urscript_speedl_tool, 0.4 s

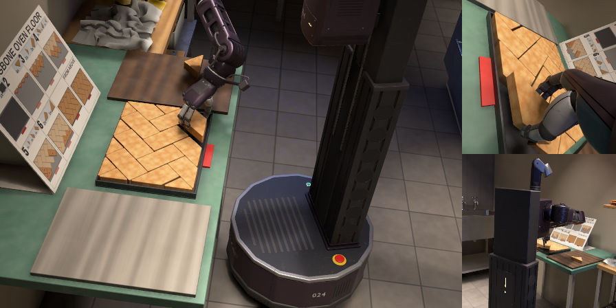R -8 1015 1301, -6 100 8, -78 0 -63, 49, tips 12 8 105, 20 70 105, 5 70 105, -9 36 47, -18 35 42. Base. Camera 1876, 5 65 76, 100 -8 0

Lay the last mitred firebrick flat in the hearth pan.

speedl(in_tool([0.003, 0.001, 0.032, 0.00, 0.00, 0.00]), a=5)
rq_move(146)
set_thumb([0.001, 0.002, -0.003])
set_index([0.000, 0.000, 0.000])
set_middle([0.000, 0.000, 0.000])
set_ring([0.000, 0.000, 0.000])
set_little([0.000, 0.000, 0.000])
set_base([0.000, 0.000, 0.000])
